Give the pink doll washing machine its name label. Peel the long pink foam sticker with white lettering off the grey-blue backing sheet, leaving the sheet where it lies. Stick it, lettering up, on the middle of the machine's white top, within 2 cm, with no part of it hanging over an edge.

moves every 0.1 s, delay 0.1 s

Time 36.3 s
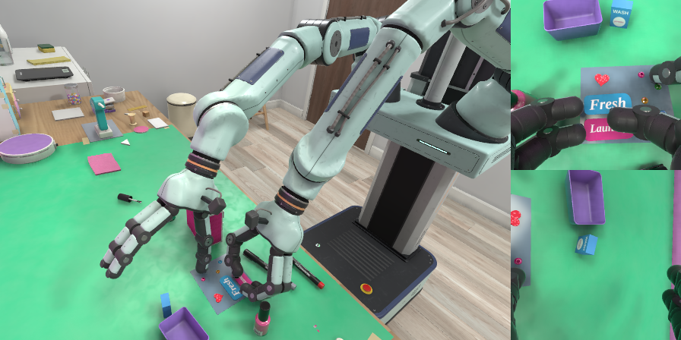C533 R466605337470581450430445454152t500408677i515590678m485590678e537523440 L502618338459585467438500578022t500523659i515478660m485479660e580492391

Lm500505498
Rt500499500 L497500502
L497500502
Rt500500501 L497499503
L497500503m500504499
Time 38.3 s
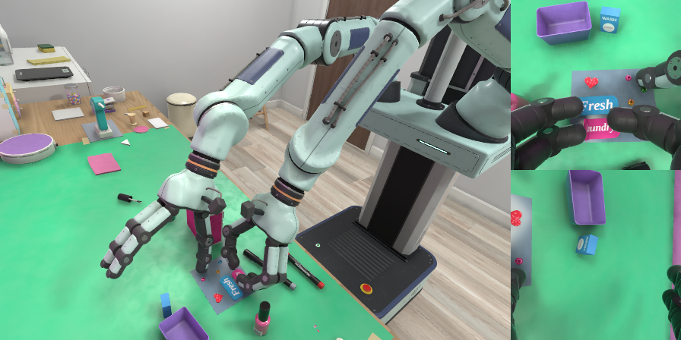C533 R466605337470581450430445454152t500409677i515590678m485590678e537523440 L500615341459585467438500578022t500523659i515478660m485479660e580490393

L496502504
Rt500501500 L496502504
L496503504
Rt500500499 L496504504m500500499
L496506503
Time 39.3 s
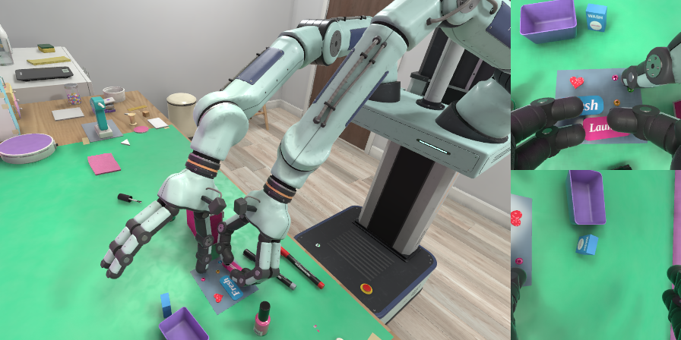C533 R466605337470581450430445454152t500409677i515590678m485590678e537523440 L497617345459585467438500578022t500523659i515478660m485478660e578493396

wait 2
L500501498501500501500m500500501
L501501496502500502500
L502501494504500502500m500501501
L502502494504500503500m500501500
L501504494504500503500
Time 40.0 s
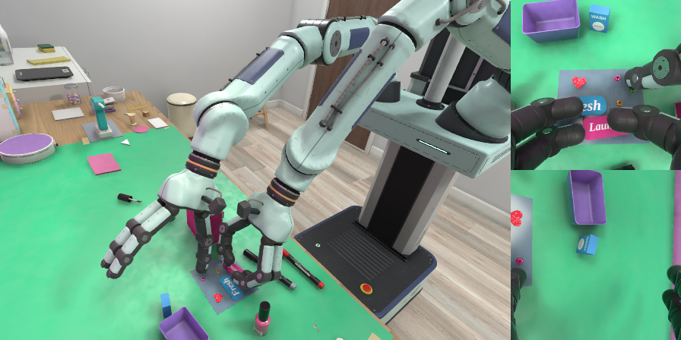C533 R466605337470581450430445454152t500410677i515590678m485590678e537523440 L498617344457585469438497578022t500523659i515478660m485478661e580492393

Rt500501501 L499506497503500502500
L499505498503500501500
L499504499502500501500
L499502498501500501500
Lm500500499
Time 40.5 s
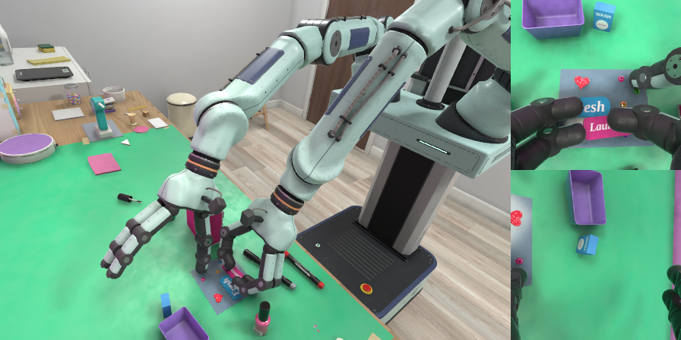C533 R466605337470581450430445454152t500410678i515590678m485590678e537523440 L498619343453584473438490578022t500523659i515478660m485478661e582493387

Rt500500499
hold
Rt500499499
L499501500
L499500500
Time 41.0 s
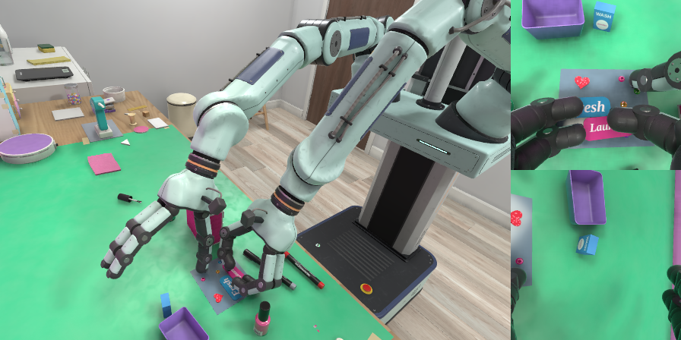C533 R466605337470581450430445454152t500409677i515590678m485590678e537523440 L498619343453584473438490578022t500523659i515478660m485479660e582493387

Rt500500501 L499498500
Rt500501501 L499497499
L499497499
L500497499m500500501
L500496500
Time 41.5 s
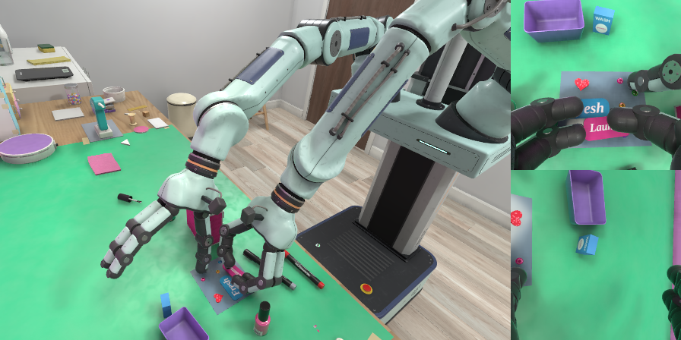C533 R466605337470581450430445454152t500410677i515590678m485590678e537523440 L498617343453584473438490578022t500523659i515478660m485479660e582492387

L499494500
L499494500
L499493499
L499493500
L499494500
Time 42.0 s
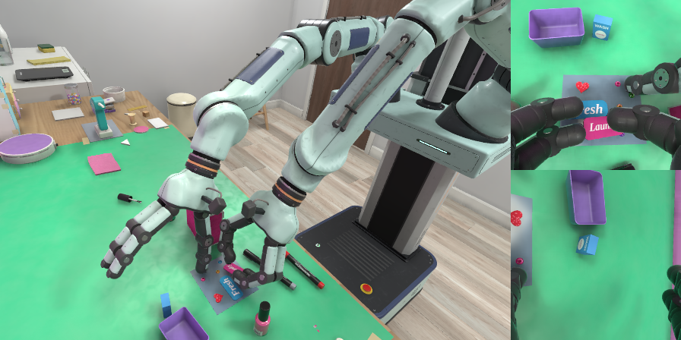C533 R466605337470581450430445454152t500410677i515590678m485590678e537523440 L498613343453584473438490578022t500523659i515478660m485478661e584489386

L499496500
Rt500499500 Lm500500499
hold
hold
hold
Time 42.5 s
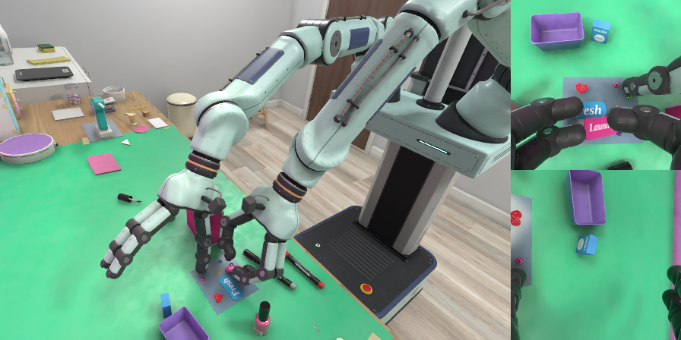C533 R466605337470581450430445454152t500409678i515590678m485590678e537523440 L498611343453584473438490578022t500523659i515478660m485479660e584487386

Rt500499499
hold
Rt500498499
Rt500498499 L500501500
L501501500m500500501
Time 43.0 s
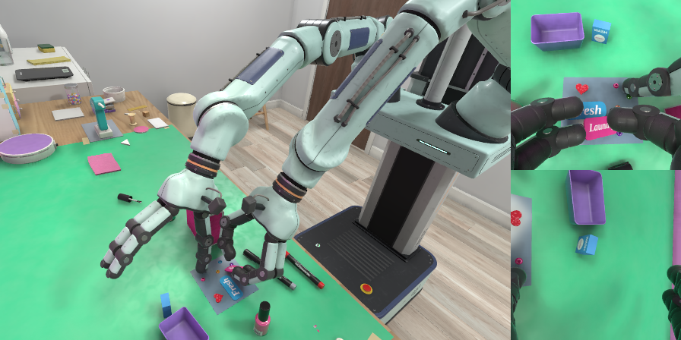C533 R466605337470581450430445454152t500409677i515590678m485590678e537523440 L498611343453584473438490578022t500523659i515478660m485479660e584487386

L502501501
L502502502
Rt500499500 L503502503
L503503502
L503503501
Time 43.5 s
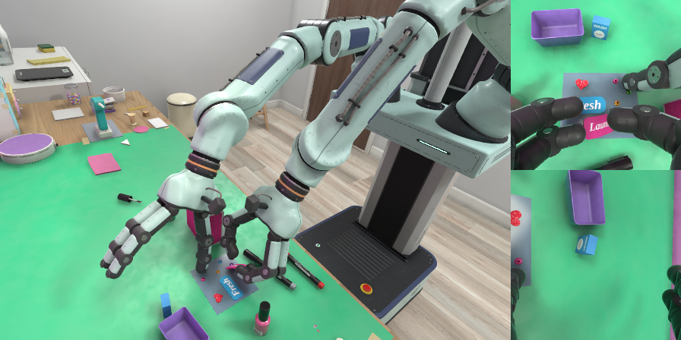C533 R466605337470581450430445454152t500409677i515590678m485590678e537523440 L499612344453584474438490578022t500523659i515478660m485478661e584486388

Rt500499500 L503503501
hold
L500502501m500500499
Rt500499499
hold
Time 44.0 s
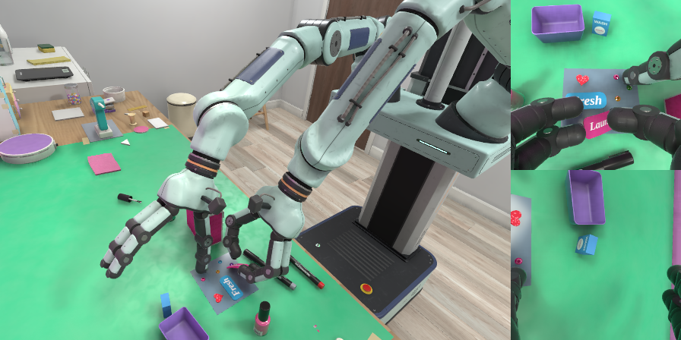C533 R466605337470581450430445454152t500409677i515590678m485590678e537523440 L500612345453584473438490578022t500523659i515478660m485479660e584486389

Rt500498499
Rt500498499
hold
L500501499
Rt500499500 L501501498
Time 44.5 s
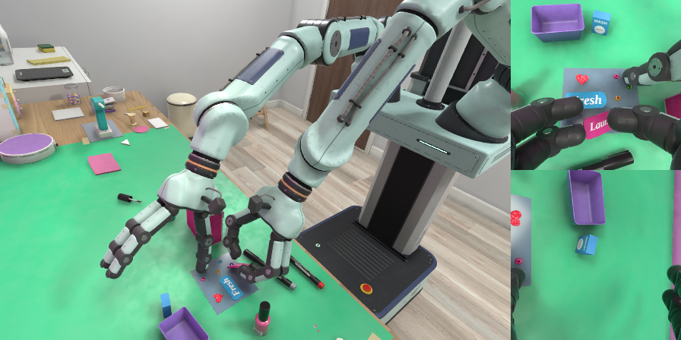C533 R466605337470581450430445454152t500409677i515590678m485590678e537523440 L501612345453584473438490578022t500523659i515478660m485479660e584486389

L503502497
L504502496
L504502496499500499500
Rt500499500 L504503495
L503505495499500499500
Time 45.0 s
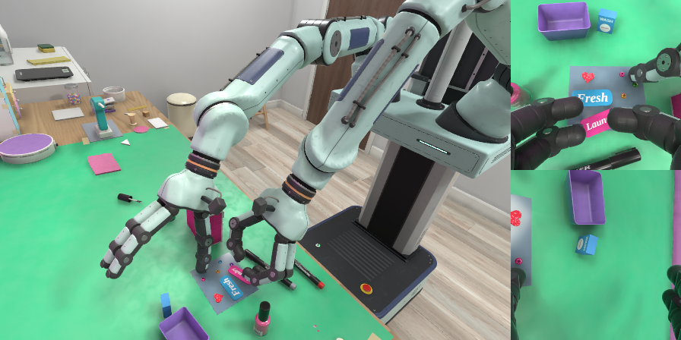C533 R466605337470581450430445454152t500409677i515590678m485590678e537523440 L503613343454584473438491578022t500523659i515478660m485479660e584485389

L501506493499500499500
Rt500499499 L499506493498500499500
L498507493498500498500
Rt500498499 L497508494498500498500
Rt500498499 L497509494498500498500
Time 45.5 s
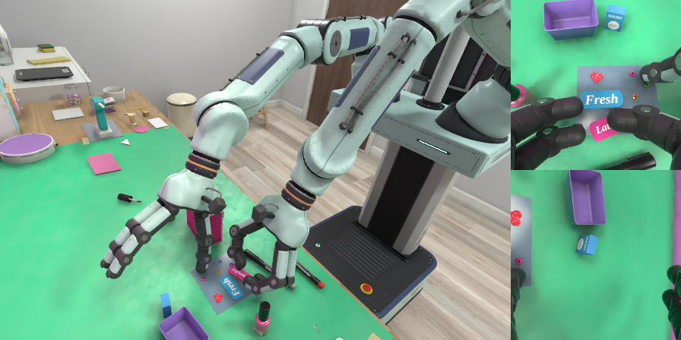C533 R466605337470581450430445454152t500409677i515590678m485590678e537523440 L503615341455585471438494578022t500523659i515478660m485479660e583488389

L496508495497500498500
L497506496497500498500
L498505497498500498500
Rt500499500
L499502499
